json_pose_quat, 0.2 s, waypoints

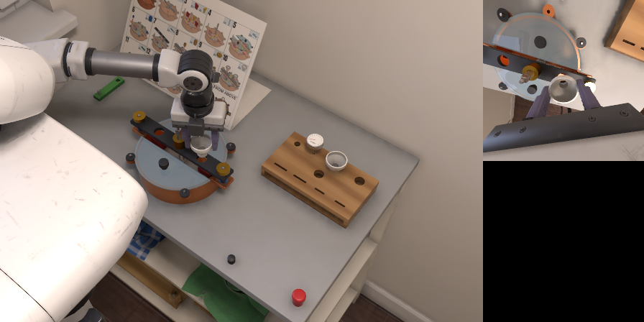R 600 46 972, 1 0 -100, 50 -87 0, 51. Base. Camera 10 -496 1949, 49 36 -80, 59 -80 1
{"arm": {"position": [0.600, 0.046, 0.972], "rotation": [0.002, 0.966, 0.257, 0.002], "gripper": 0.051}, "base": [0.000, 0.000, 0.000]}

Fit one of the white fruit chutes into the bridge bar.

{"arm": {"position": [0.600, 0.048, 0.962], "rotation": [0.002, 0.967, 0.255, 0.000], "gripper": 0.046}}
